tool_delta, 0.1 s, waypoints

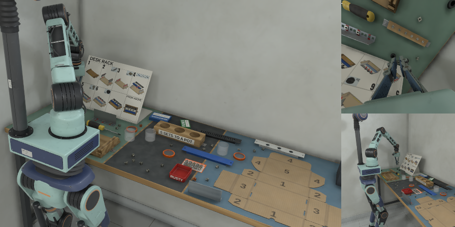R -441 846 1810, -2 100 7, -97 0 -25, 11. Base. Camera 962, 4 45 89, 100 -9 0

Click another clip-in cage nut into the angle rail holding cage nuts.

R545461497502500532489 B500501500
